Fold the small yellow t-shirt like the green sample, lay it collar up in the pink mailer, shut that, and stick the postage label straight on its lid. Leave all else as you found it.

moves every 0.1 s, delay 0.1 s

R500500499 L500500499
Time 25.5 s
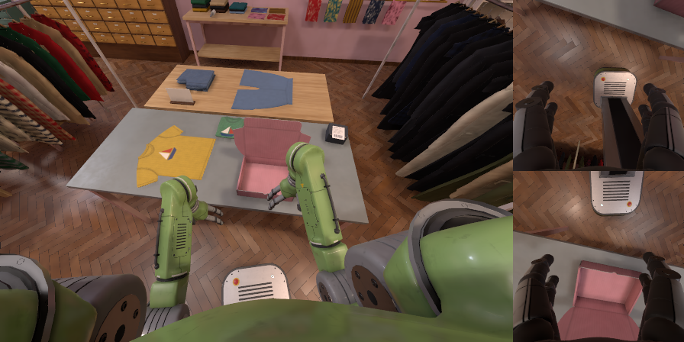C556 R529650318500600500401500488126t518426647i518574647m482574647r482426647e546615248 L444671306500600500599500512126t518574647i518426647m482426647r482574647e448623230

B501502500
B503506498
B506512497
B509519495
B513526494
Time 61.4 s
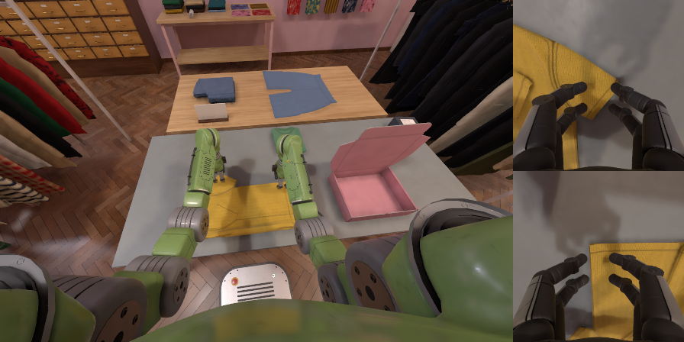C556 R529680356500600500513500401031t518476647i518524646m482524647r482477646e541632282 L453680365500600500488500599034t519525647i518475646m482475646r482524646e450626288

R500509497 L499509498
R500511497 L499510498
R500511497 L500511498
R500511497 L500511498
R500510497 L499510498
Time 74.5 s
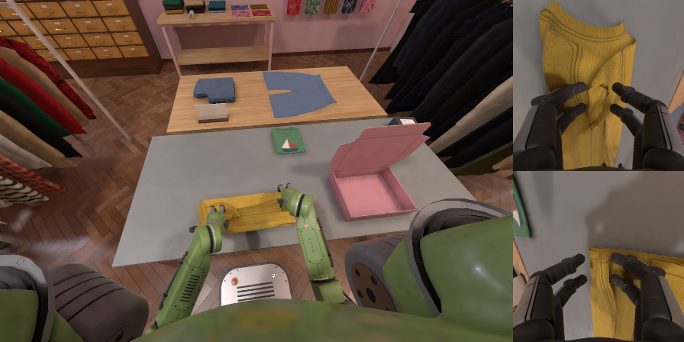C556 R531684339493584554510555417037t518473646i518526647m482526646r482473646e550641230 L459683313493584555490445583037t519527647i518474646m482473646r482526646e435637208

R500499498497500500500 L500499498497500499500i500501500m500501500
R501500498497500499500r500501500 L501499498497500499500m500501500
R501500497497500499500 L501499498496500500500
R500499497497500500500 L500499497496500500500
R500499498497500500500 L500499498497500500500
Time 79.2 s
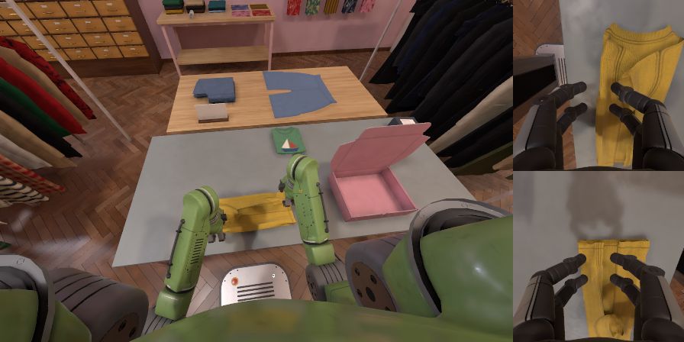C556 R532667331498599514512514402034t518475646i518525647m482526647r482475647e545634253 L461671298500600500488500599034t519525647i518475646m482475647r482525646e444632226

R478499504498491499500 L495500500501491500500
R473499505498489499500 L494500500501489499500
R470500505497487499500 L493500501502487499500
R469501504497487500500 L493500501502487500500
R468500505497487500500 L493500500502487500500
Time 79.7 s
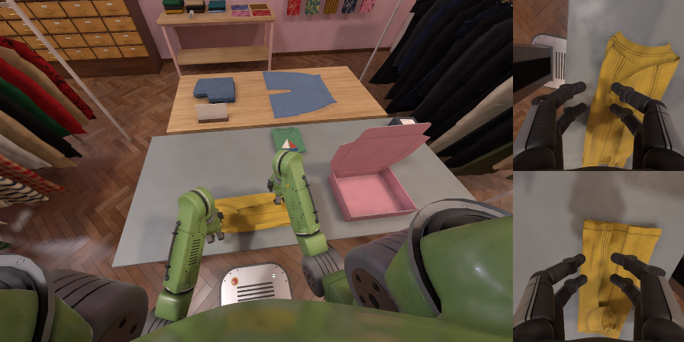C556 R519668334498600509530509405036t518474646i518526647m482526647r482474647e543633260 L458671298501600502470498595036t519526647i518474647m482474647r482526646e445634225

R468500505497486500500 L493501500502486500500
R468501504497486500500 L493500501502486499500
R469501502497486500500 L493500501502486499500
R470501502497486500500 L493501500502486500500
R470501501497486499500 L494501500502487500500
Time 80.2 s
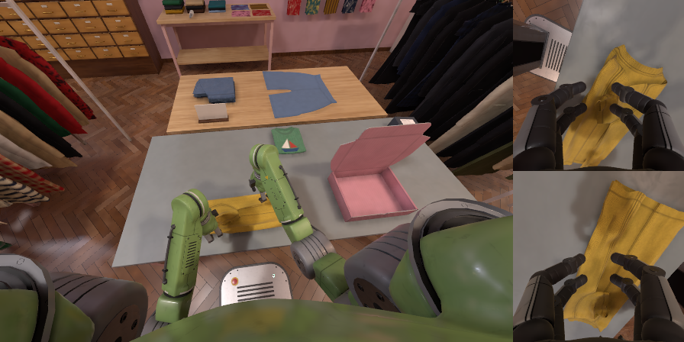C556 R502669336498600502554502416036t518474646i518526647m482526647r482474647e536630270 L454672299501600506446495584036t519526647i518474647m482474647r482526646e446636224

R471501500497487499500 L494500500502487500500
R471501500497487500500 L494500500502486500500
R471501499497486500500 L494501500502486499500
R472501497497486500500 L495501500501487499500
R473502496498486501500 L495501500501487499500
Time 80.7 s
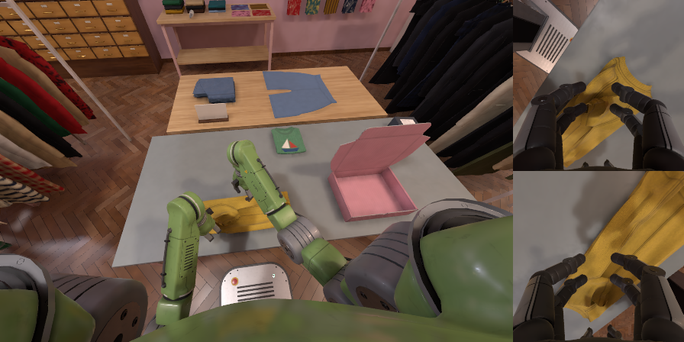C556 R487670337500600495572497431036t518474646i518526647m482526647r482474647e527625278 L451672300499600509428493569036t519526647i518474647m482474647r482526646e446638222

R474502496499486501500 L495501500501486499500
R474502496499487502500 L495502501501486499500
R474503495499487502500 L495502501502486499500
R474505495499486502500 L495503500502486498500
R474505495499486502500 L495504500501486498500
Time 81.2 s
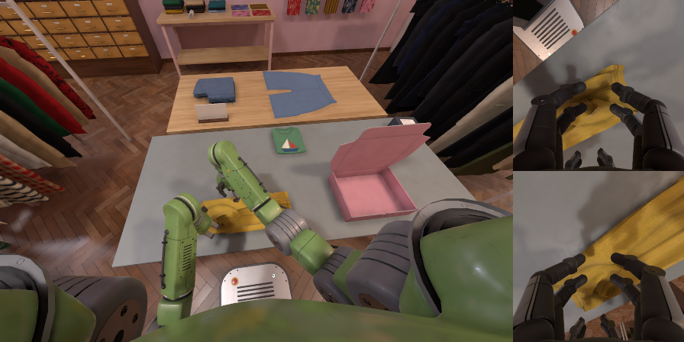C556 R470671335501600491589495454036t518474646i518526647m482526647r482474647e519623282 L448673300499599512411494545036t519526647i518474647m482474647r482526646e447640222

R475505496499486502500 L496504501501486498500
R475505496500486502500 L496504501501486499500
R476505495500486502500 L496504501501486499500
R476506494499486502500 L496505500501486498500
R476507494499486502500 L496505500501486498500
